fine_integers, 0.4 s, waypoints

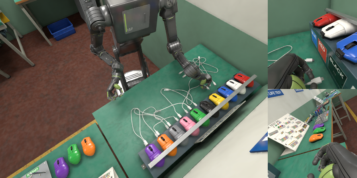R 408 -260 105, 92 16 -35, 17 -99 -1, 10, tips 17 29 107, 18 65 108, 6 43 74, -10 40 66, -22 39 59. L 524 345 34, 51 14 -85, 25 -97 -1, 3, tips 18 -33 107, 18 -56 110, 7 -45 62, -10 -43 56, -22 -42 51. Base. Camera 778 -252 855, -47 13 -87, 36 93 -5
40846,-25995,10481,-24901,-2057,-17241,996,1747,2906,10658,1761,6481,10773,578,4324,7370,-998,3985,6644,-2154,3873,5946,52412,34496,3424,-29305,-3655,-8291,260,1813,-3259,10749,1832,-5561,10985,650,-4478,6216,-990,-4320,5582,-2171,-4156,5055,0,0,0

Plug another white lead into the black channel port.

40798,-25991,10506,-24897,-2063,-17252,1020,1737,2853,10602,1756,6435,10765,569,4333,7390,-1002,3977,6646,-2132,3882,5943,52599,34517,3230,-29308,-3651,-8283,55,1819,-3858,10351,2032,-4559,10386,648,-4478,6195,-1027,-4273,5582,-2123,-4122,5112,-8,1,1
